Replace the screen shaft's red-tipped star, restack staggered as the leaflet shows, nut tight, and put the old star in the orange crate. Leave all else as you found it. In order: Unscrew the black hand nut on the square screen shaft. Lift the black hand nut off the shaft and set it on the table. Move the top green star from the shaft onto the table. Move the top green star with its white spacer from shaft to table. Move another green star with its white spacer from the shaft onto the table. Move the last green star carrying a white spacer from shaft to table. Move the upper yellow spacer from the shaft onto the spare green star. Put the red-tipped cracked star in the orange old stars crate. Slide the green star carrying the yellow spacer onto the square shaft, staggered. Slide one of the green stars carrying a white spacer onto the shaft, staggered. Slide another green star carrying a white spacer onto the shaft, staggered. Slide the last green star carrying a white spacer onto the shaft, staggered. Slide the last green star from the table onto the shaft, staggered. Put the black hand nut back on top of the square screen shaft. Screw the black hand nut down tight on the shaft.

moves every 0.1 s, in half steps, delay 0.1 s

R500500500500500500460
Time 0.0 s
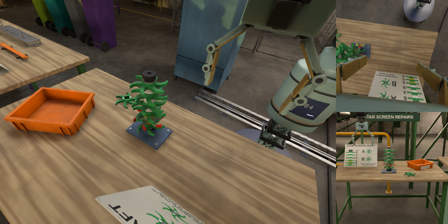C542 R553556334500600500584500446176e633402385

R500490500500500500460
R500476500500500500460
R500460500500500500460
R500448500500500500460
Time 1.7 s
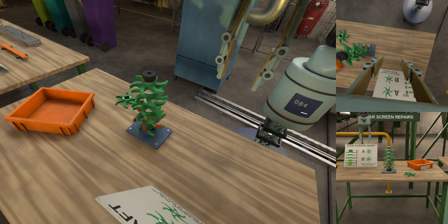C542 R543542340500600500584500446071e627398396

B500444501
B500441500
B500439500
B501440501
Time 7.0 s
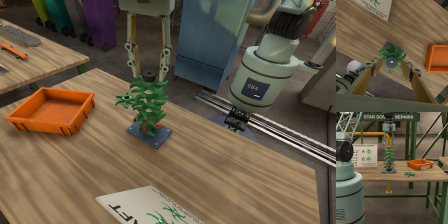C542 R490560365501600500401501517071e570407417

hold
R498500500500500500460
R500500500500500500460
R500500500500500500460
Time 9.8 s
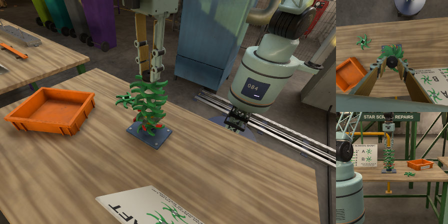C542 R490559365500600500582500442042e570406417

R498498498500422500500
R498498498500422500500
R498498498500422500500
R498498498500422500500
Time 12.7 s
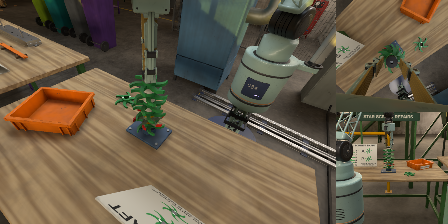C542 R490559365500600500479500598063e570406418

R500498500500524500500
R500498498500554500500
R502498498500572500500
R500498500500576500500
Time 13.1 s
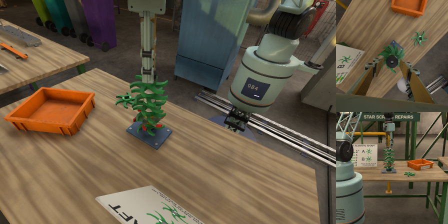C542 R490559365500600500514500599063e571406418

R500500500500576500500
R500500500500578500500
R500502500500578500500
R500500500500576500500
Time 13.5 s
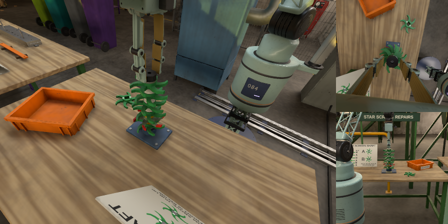C542 R490559365500600500568500574063e571406418

R500500500500576500500
R500500500500576500500
R500500500500578500500
R500500500500578500500
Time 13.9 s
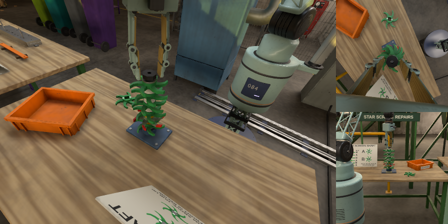C542 R490559365500600500597500522063e571406418

R500500500500576500500
R500500500500576500500
R500502500500578500500
R500500500500578500500
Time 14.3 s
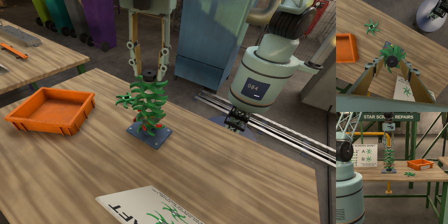C542 R490559365500600500593500463063e571406417

R500500500500576500500
R500500500500576500500
R500500500500576500500
R500500500500578500500
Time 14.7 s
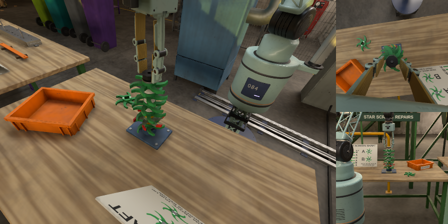C542 R490559365500600500556501417063e571406417

R500500500500578500500
R500500500500578500500
R500500500498578500500
R500502500498576500500
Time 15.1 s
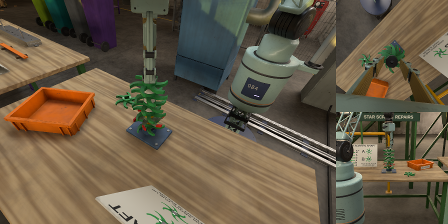C542 R490559365500600500498500400063e570406417

R500500500500576500500
R500500500500578500500
R500500500500576500500
R500500500500576500500
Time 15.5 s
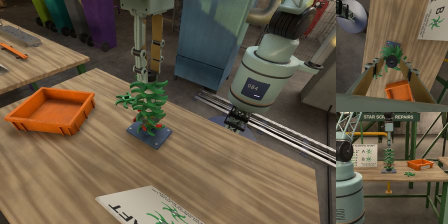C542 R490559365500600500442500418063e570406418

R500502498500578500500
R500500500500578500500
R500500500500576500500
R500500500500576500500
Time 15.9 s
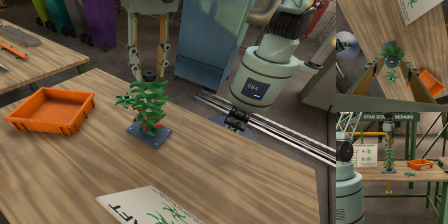C542 R490559365500600500406500466063e570406417

R500500500500576500500
R500500500500578500500
R500500500500578500500
R500502500500576500500
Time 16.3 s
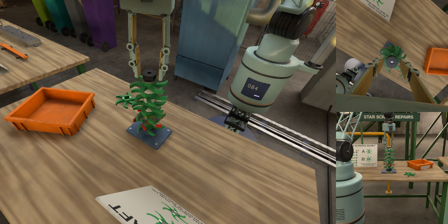C542 R490559365500600500403500526063e570406417

R500500500500566500500
R500500500500538500500
hold
hold
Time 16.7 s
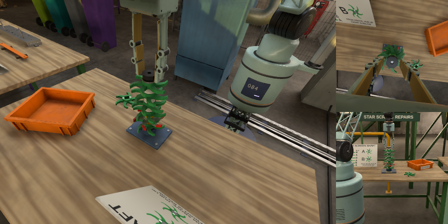C542 R490559365500600500416500555063e570406417

hold
R500500500500500500463
hold
hold
hold
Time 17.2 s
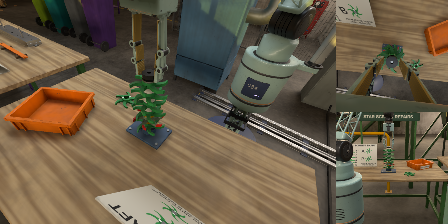C542 R490559365500600500416500554050e570406417

hold
hold
R500500500500490500500
R500498500500460500500
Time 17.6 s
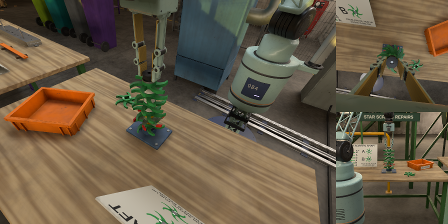C542 R490559365500600500415500552042e570406417

R500498500500432500500
R500498500500422500500
R500498500500422500500
R500498500500424500500
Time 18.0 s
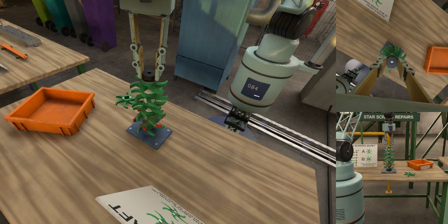C542 R490559365500600500400500498042e570406417

R500498500500424500500
R500498500500422500500
R500498500500422500500
R498498500500424500500
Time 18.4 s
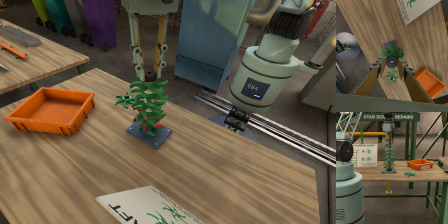C542 R490559365500600500419500442042e570406417

R498498500500424500500
R498498500500422500500
R498498500500422500500
R498498498500422500500
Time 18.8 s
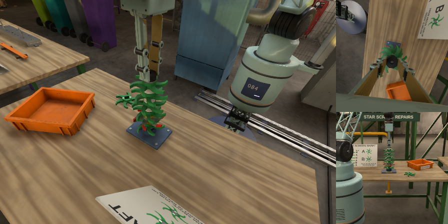C542 R490559365500600500466500406042e571406417

R498496498500422500500
R498496498500424500500
R498496498500424500500
R498496498500422500500
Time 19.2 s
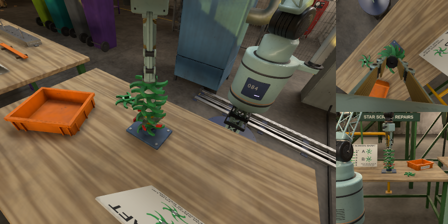C542 R490559365500600500525500403042e571406418

R498496498500422500500
R498496498500422500500
R498496498500424500500
R498496498500424500500
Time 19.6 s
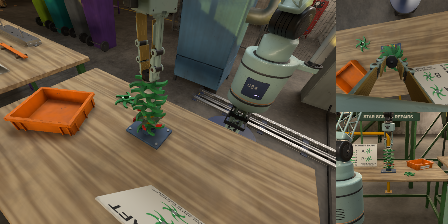C542 R490559365500600500576500435042e571406418

R498496498500422500500
R498496496500422500500
R498496496500422500500
R498496496500422500500
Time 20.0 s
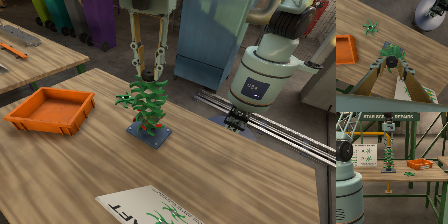C542 R490559365500600500599500490042e570406418

R498496496500424500500
R500496496500422500500
R500494496500422500500
R500494498500424500500
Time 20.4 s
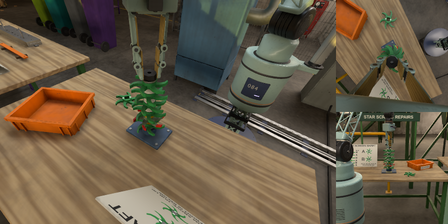C542 R490559365500600500588500548042e570406417

R500494498500422500500
R500494498500422500500
R500494496500424500500
R500494498500424500500
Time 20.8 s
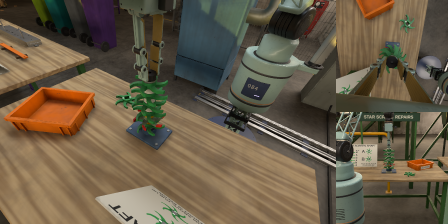C542 R490559365500600500545500589042e571406417

R500494498500422500500
R500494498500422500500
R502494498500424500500
R502494498500450500500
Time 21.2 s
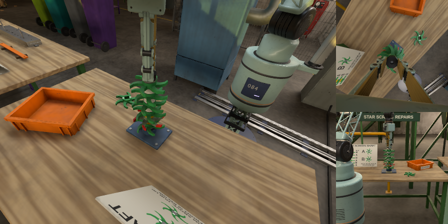C542 R490559365500600500487500599042e571406418

R500494498500482500500
hold
hold
R500500500500500500500
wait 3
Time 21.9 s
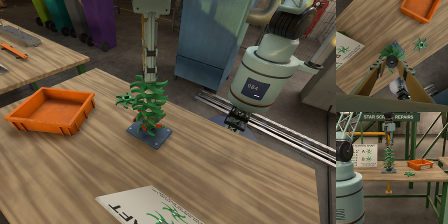C542 R490559365500600500478500598042e571406418

R500500500500500500521
hold
hold
hold
R500500500500508500500
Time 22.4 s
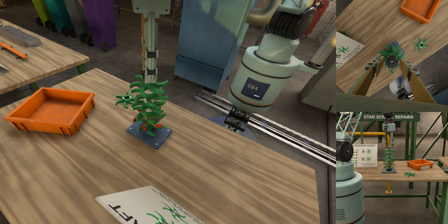C542 R490559365500600500478500598063e571406418

R500498500500538500500
R502496498500566500500
R502496498500576500500
R500498500500578500500
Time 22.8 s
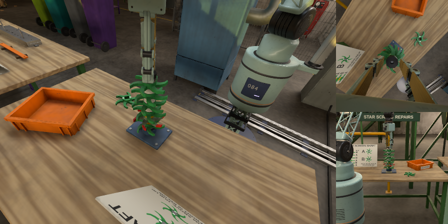C542 R490558365500600500513500599063e571406418

R498500500500578500500
R500500500500578500500
R500500500500576500500
R500500500500578500500
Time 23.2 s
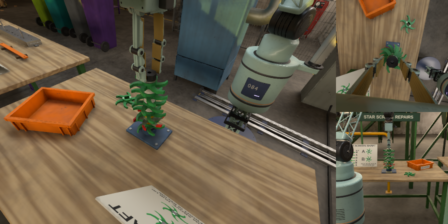C542 R490558365500600500567500574063e571406418

R500502500500578500500
R500502500500576500500
R500500500500576500500
R500500500500576500500
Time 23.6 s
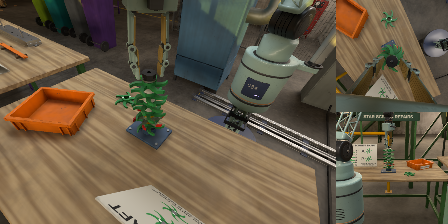C542 R490558365500600500597500523063e571406417

R500500500500578500500
R500500500500578500500
R500500500500576500500
R500500500500576500500
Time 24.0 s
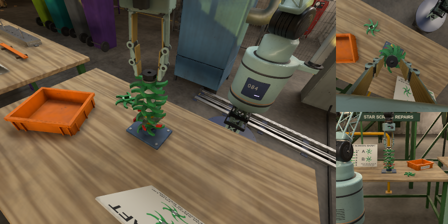C542 R490558365500600500593500463063e571406417

R500500500500578500500
R500500500500578500500
R500500500500576500500
R500500500500576500500
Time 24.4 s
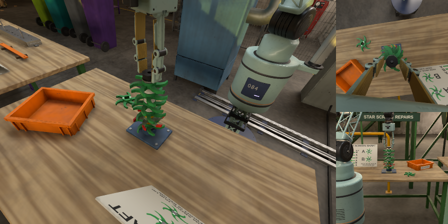C542 R490558365500600500555500417063e571406417

R500500500500578500500
R500500500500578500500
R500500500500576500500
R500500500500576500500
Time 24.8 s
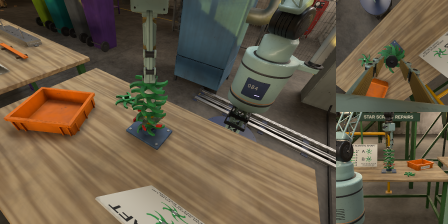C542 R490558365500600500498500400063e570406417

R500500500500578500500
R500500500500578500500
R500500500500576500500
R500502500500576500500
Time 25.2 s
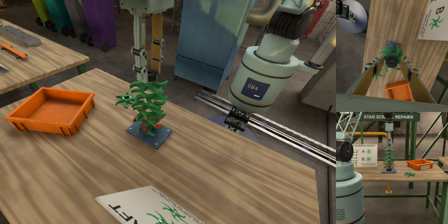C542 R490558365500600500442500419063e570406417

R500502500500578500500
R500500500500576500500
R500500500500576500500
R500500500500578500500
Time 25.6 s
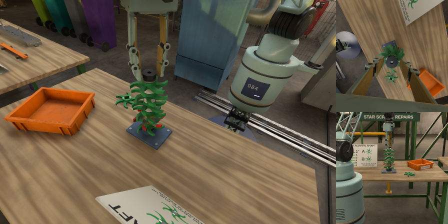C542 R490559365500600500406500466063e570406417

R500500500500578500500
R500500500500576500500
R500500500500576500500
R500500500500576500500
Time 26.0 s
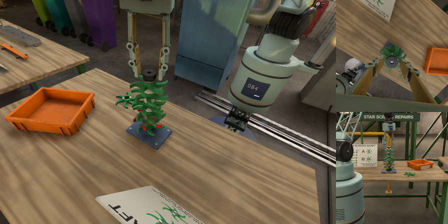C542 R490559365501600500403501525063e570406418

R500500500500554500500
hold
R500500500500502500500
R500500500
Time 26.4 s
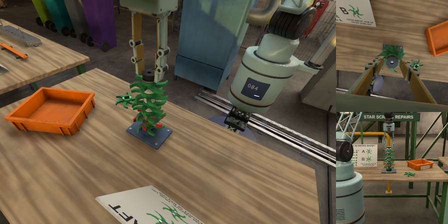C542 R490559365500600500416501554063e570406418

R500500500500500500463
hold
hold
hold
hold
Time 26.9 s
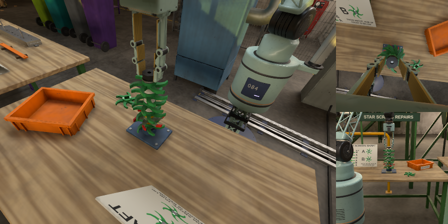C542 R490559365500600500416501554043e570406418

hold
hold
R500500500500476502500
R500500500500442502500
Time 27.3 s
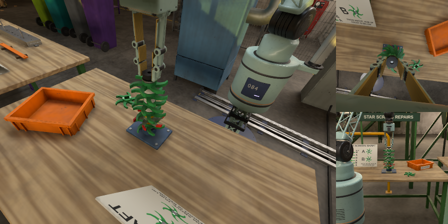C542 R490559365501600500415501552042e570406418

R500500500500426500500
R500500500500422500500
R500500500500422500500
R500500500500424500500
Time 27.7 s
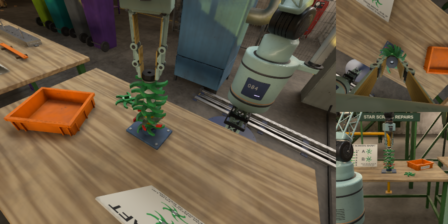C542 R490559365500600500400500498042e570406418

R500498500500424500500
R500498500500422500500
R500498500500422502500
R500498500500422502500
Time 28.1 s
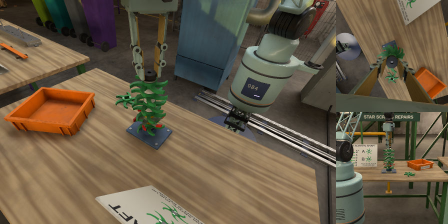C542 R490559365501600500419500442042e570406418

R498498500500424500500
R498498500500424500500
R498498498500422502500
R498498498500422500500
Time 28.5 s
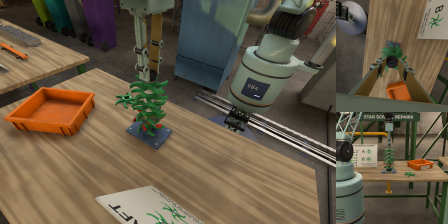C542 R490559365500600500466500406042e570406417

R498498498500422500500
R498498498500422500500
R498498498500424500500
R498498498498424500500
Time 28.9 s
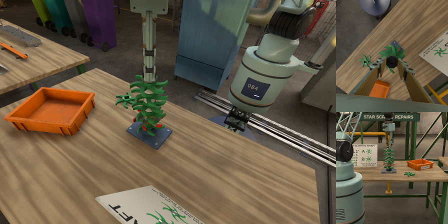C542 R490559365500600501526500403042e570406417

R498498498498422500500
R498498498500422500500
R498496498498424500500
R498496498498424500500
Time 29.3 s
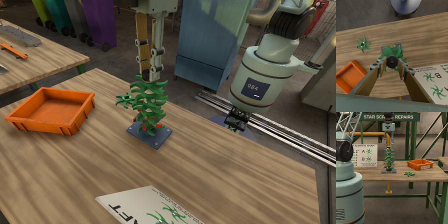C542 R490559365500600501576500435042e571406418

R498496498500422500500
R498496498498422500500
R498496498498422500500
R500496498500422500500
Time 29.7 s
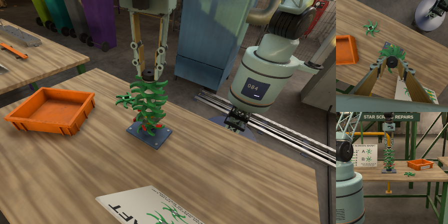C542 R490559365500600500599500490042e571406418

R500496496500422500500
R500496498498424500500
R500496498500424500500
R500496498500422500500
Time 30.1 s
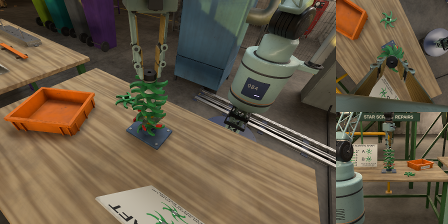C542 R490558365500600500588500548042e571406418

R500496498500422500500
R500496498498424500500
R500496498498424500500
R500496498500422500500
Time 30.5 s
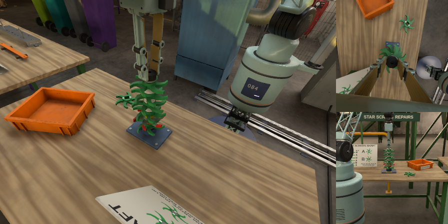C542 R490558365500600500545500589042e571406418

R500494498500422500500
R500494498500422500500
R500494498500436500500
R500494498500466500500
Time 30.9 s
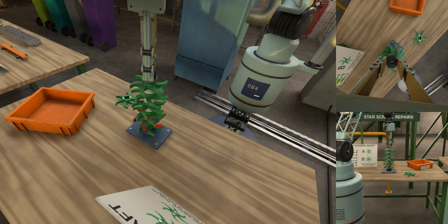C542 R490558365500600500487500599042e571406418

hold
hold
R500500500500500500500
hold
hold
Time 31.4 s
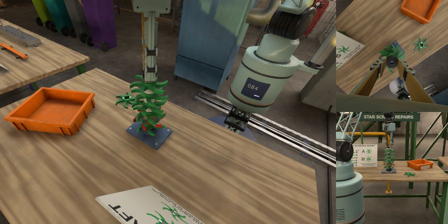C542 R490558365500600500478500598042e571406418

hold
R500500500500500500521
hold
hold
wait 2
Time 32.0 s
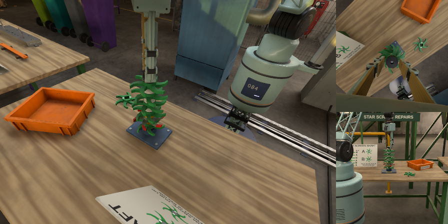C542 R490558365500600500478500598063e571406418

hold
hold
R500498500500522500500
R500498498500554500500
R500496498500572500500
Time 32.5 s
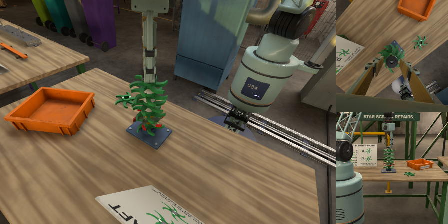C542 R490558365500600500498500600063e571406418

R500498500500576500500
R500500500500576500500
R500500500500578500500
R500500500500578500500
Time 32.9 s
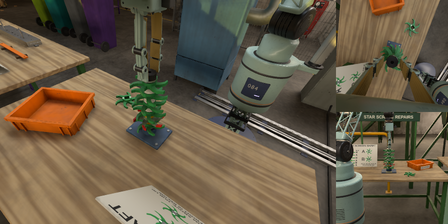C542 R490558365500600500554500584063e571406418

R500500500500576500500
R500500500500576500500
R500500500500578500500
R500500500500578500500
